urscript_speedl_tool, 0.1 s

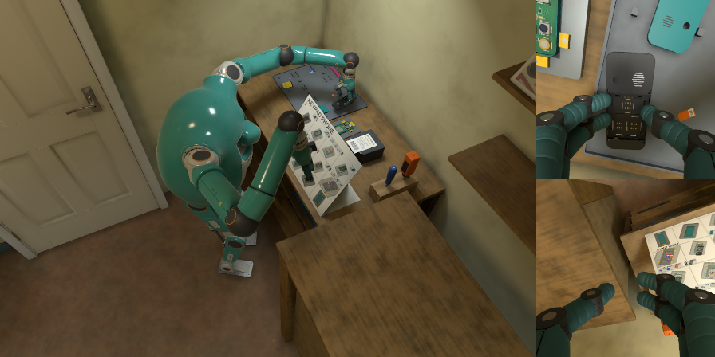R 99 1039 757, 26 97 -1, -12 4 99, 22, tips 0 -20 145, 12 19 146, -12 19 147. L 329 1393 1452, 0 100 0, -59 0 81, 30, tips 0 24 146, 12 -23 147, -12 -22 147. Base. Camera 2275, -2 82 58, 100 3 0

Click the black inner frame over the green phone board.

speedl(in_tool([0.000, 0.000, 0.000, 0.00, 0.00, 0.00]), a=5) # right
rq_move(210) # right
set_thumb([0.000, 0.000, 0.000]) # right
set_index([0.000, 0.000, 0.000]) # right
set_middle([0.000, 0.000, 0.000]) # right
speedl(in_tool([0.041, -0.056, -0.009, 0.00, -0.02, 1.53]), a=5) # left
rq_move(226) # left
set_thumb([0.000, 0.000, 0.000]) # left
set_index([0.000, 0.000, 0.000]) # left
set_middle([0.000, 0.000, 0.000]) # left
set_base([0.000, 0.000, 0.00])
